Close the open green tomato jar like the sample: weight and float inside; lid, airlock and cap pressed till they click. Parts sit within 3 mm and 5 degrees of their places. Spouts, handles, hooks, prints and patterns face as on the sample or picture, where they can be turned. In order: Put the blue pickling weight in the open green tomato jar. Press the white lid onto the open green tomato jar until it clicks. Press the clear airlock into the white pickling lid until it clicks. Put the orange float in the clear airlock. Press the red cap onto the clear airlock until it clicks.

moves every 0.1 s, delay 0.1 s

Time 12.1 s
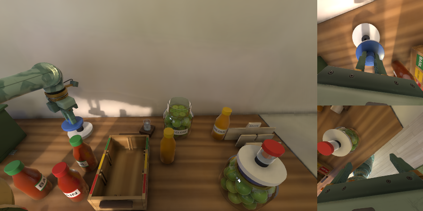C537 R589562272500600500588500452110e620506207 L413602360499600500588501452023e379542297 E529537

L553483505
L552484505
L552484504500500499500
L552483505
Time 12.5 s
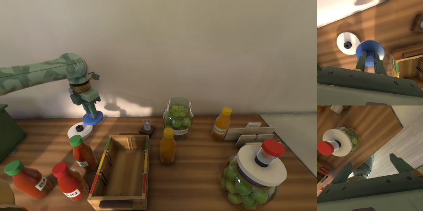C537 R589562272500600500588500452110e620506207 L436595363500600500588500452023e388534309 E529537

L551484505
L551484505
L552483505e537478522
L552483504
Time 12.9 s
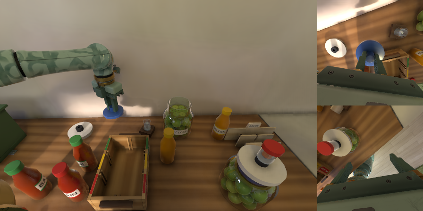C537 R589562272500600500588500452110e620506207 L456589365500600500588500452023e404525320 E529537

L551483504
L551484505
L552484505
L552484505
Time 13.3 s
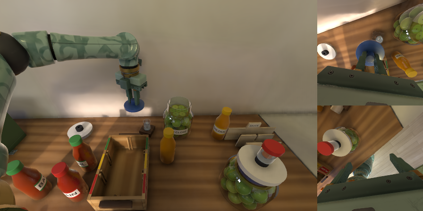C537 R589562272500600500588500452110e620506207 L479582367499600500588500452023e423518327 E529537

L551483505
L551483505
L551483505500500499500
L550485505
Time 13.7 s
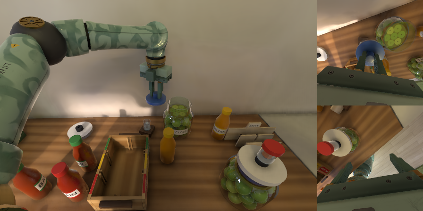C537 R589562272500600500588500452110e620506207 L502574369500600500588500452023e445515329 E529537

L549488505
L539500503
L526512502
L513516502
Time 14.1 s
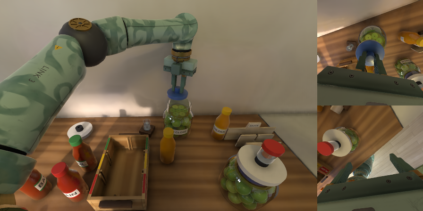C537 R589562272500600500588500452110e620506207 L522574371500600500588500452023e464518328 E529537

L503513502
L499507501
hold
hold
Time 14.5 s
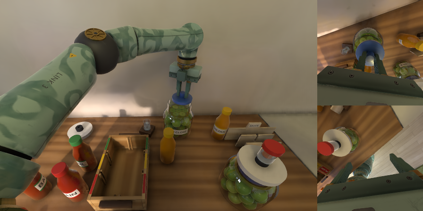C537 R589562272500600500588500452110e620506207 L523578372500600500588500452023e466521328 E529537

hold
hold
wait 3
L496505501
L493513503
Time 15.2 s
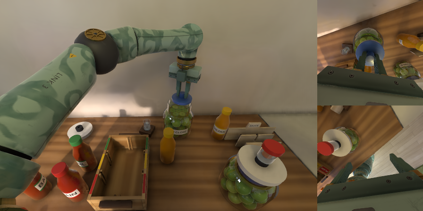C537 R589562272500600500588500452110e620506207 L522579372500600500588500452023e465521329 E529537

L494519502
L498521501
L500522499
L500520499
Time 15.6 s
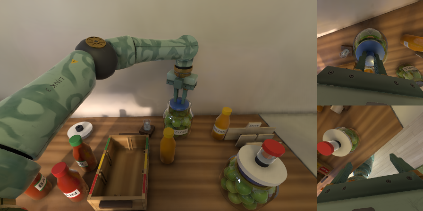C537 R589562272500600500588500452110e620506207 L521588373500600500588500452023e464526330 E529537

L500515499
L500509499
L500504499
hold
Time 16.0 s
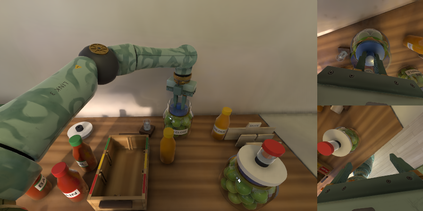C537 R589562272500600500588500452110e620506207 L521593373500600500588500452023e464529331 E529537

hold
hold
L499501500500500499517
hold
hold
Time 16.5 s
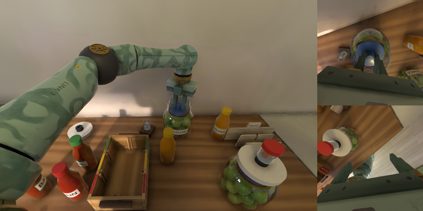C537 R589562272500600500588500452110e620506207 L521594373500600500588500452040e463529331 E529537

hold
hold
hold
L500488499
L499475499500500500520
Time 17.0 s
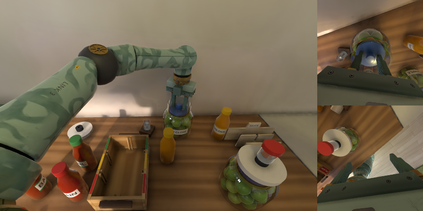C537 R589562272500600500588500452110e620506206 L521592373500600500588500452040e463528330 E529537

L493463499
L485460499
L470475499
L455495499
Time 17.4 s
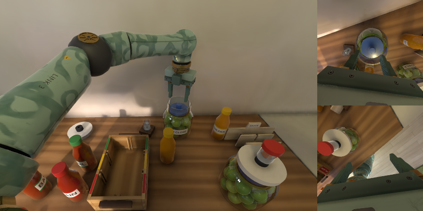C537 R589562272500600500588500452110e620506207 L517578373501600501588500452060e455520330 E529537

L448508499
L448512499
L449513498
L448512498
